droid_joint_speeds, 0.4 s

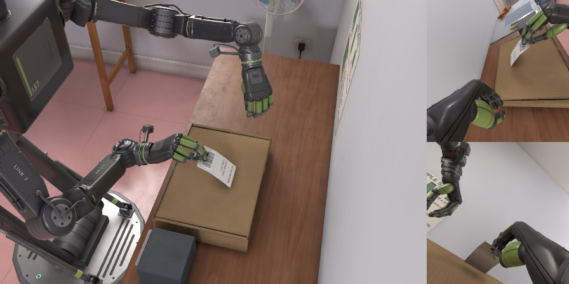R joints 38 18 -88 94 -70 -83 103, 512 0 132, 94 1 -33, 33 0 94, 0, tips 15 41 124, 24 52 126, 6 51 126, -10 43 56, -22 42 51. L joints 60 32 -44 66 76 -77 -41, 600 208 133, -2 5 -100, -50 87 6, 10, tips 16 -34 124, 21 -59 126, 4 -59 126, -13 -60 122, -28 -62 109. Torso joints 410. Base. Camera 734 -757 1041, -17 66 -73, 97 25 0

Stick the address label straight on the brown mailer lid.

[0.01, -0.01, 0.01, -0.04, 0.00, 0.02, 0.02, 1.00, 0.000, 0.000, 0.000, 0.000, 0.000, 0.000, 0.002, 0.003, 0.003, 0.000, 0.000, 0.000, 0.000, 0.000, 0.000, 0.00, -0.09, -0.04, 0.06, -0.07, 0.03, 0.13, 0.90, 0.000, 0.000, 0.000, 0.000, 0.000, 0.000, 0.000, 0.000, 0.000, 0.000, 0.000, 0.000, 0.000, 0.000, 0.000, 0.000, 0.000, 0.000, 0.000]
